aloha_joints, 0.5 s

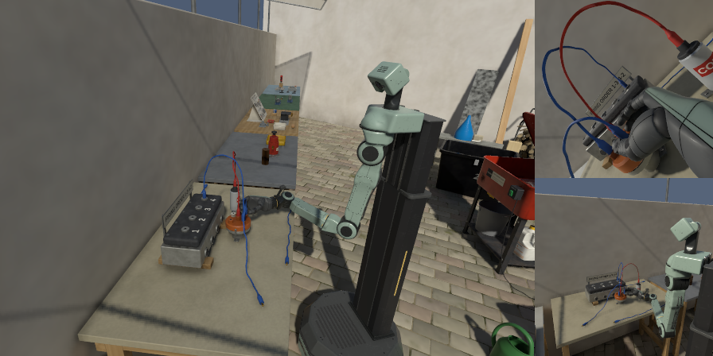R joints 42 1 105 81 -58 16, 601 -149 122, 62 79 -1, 79 -62 5, 26, tips 20 33 149, 31 79 150, 8 79 150, -13 49 79. Torso joints 593. Base. Camera 887 1122 870, -26 -88 -40, -96 27 4
[0.732, 0.013, 1.841, 1.408, -1.013, 0.280, 0.23, 0.020, 0.033, 0.149, 0.031, 0.079, 0.150, 0.008, 0.079, 0.150, -0.013, 0.049, 0.079, 0.593, 0.000, 0.000, 0.000]

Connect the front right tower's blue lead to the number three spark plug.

[0.844, 0.019, 2.002, 1.339, -1.186, 0.392, 0.23, 0.019, 0.033, 0.149, 0.031, 0.079, 0.150, 0.008, 0.078, 0.150, -0.013, 0.049, 0.079, 0.593, 0.000, 0.000, 0.000]
